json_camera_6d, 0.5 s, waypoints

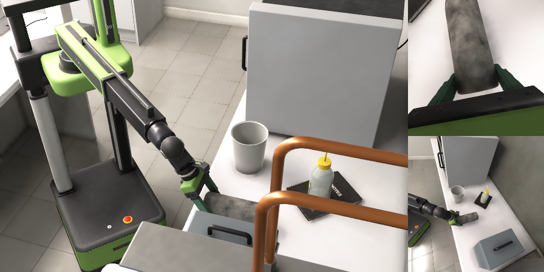R 32 229 1691, 50 75 43, -32 63 -71, 78. Camera 2310, -3 -76 -65
{"arm": {"position": [0.032, 0.229, 1.691], "rotation": [0.804, -0.220, -0.552, -0.318, 0.626, -0.712], "gripper": 0.078}}

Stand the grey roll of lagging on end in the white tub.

{"arm": {"position": [0.031, 0.191, 1.658], "rotation": [0.803, -0.219, -0.554, -0.321, 0.625, -0.712], "gripper": 0.050}}
